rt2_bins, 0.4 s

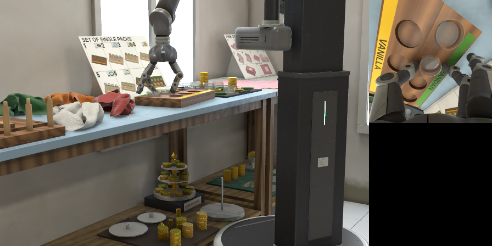R 374 360 59, 0 0 -100, 47 88 0, 53, tips 0 -39 176, 30 95 177, 0 37 178, -30 95 177. Base. Camera -1518 1248 277, 87 -45 -17, -46 -89 -1

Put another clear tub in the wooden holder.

0 128 128 138 128 128 128 120 128 119 128 128 144 119 128 138 128 128 144 119 128 128 128
